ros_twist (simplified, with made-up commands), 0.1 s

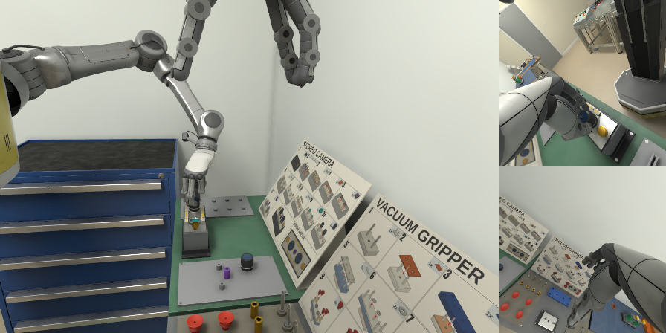R 570 -335 499, 0 0 -100, 100 0 0, 104, tips 9 -10 133, 25 112 135, 7 113 135, -11 113 131. L 527 192 108, 1 -1 -100, 41 91 0, 24, tips 15 -30 134, 26 -70 136, 7 -70 135, -11 -46 60. Base. Camera 516 -672 509, 19 93 -32, 98 -18 4

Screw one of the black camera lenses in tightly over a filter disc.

right_twist: {linear: {x: -0.002, y: -0.004, z: 0.000}, angular: {x: 0.00, y: 0.00, z: 0.00}}
right_gripper: {position: 0.104}
right_thumb: {thumb_x: 0.000, thumb_y: 0.000, thumb_z: 0.000}
right_index: {index_x: 0.000, index_y: 0.000, index_z: 0.000}
right_middle: {middle_x: 0.000, middle_y: 0.000, middle_z: 0.000}
right_ring: {ring_x: 0.000, ring_y: 0.000, ring_z: 0.000}
left_twist: {linear: {x: -0.004, y: -0.009, z: 0.000}, angular: {x: 0.03, y: -0.02, z: -2.18}}
left_gripper: {position: 0.009}
left_thumb: {thumb_x: 0.000, thumb_y: 0.000, thumb_z: 0.000}
left_index: {index_x: 0.000, index_y: 0.000, index_z: 0.000}
left_middle: {middle_x: 0.000, middle_y: 0.000, middle_z: 0.000}
left_ring: {ring_x: 0.000, ring_y: 0.000, ring_z: 0.000}
cmd_vel: {linear: {x: 0.000, y: 0.000}, angular: {z: 0.00}}
